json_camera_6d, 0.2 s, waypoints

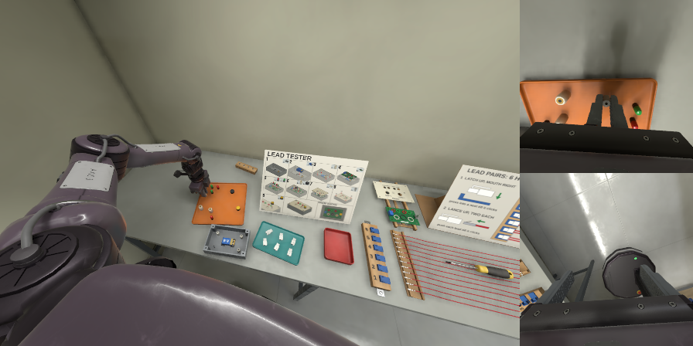R 446 525 330, 0 66 75, -49 65 -57, 110. L -278 102 871, 0 66 75, 14 -74 65, 11. Base. Head 23 49. Camera 756, 0 -66 -75
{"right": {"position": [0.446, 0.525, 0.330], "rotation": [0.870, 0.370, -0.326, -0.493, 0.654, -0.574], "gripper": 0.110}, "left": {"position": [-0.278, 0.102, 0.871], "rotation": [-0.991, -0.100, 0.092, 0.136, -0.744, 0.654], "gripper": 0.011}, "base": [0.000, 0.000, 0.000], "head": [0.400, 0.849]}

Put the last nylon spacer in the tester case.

{"right": {"position": [0.447, 0.526, 0.330], "rotation": [0.870, 0.371, -0.325, -0.493, 0.654, -0.574], "gripper": 0.110}, "left": {"position": [-0.278, 0.082, 0.848], "rotation": [-0.989, -0.106, 0.099, 0.145, -0.744, 0.652], "gripper": 0.007}, "base": [0.000, 0.000, 0.000], "head": [0.395, 0.849]}
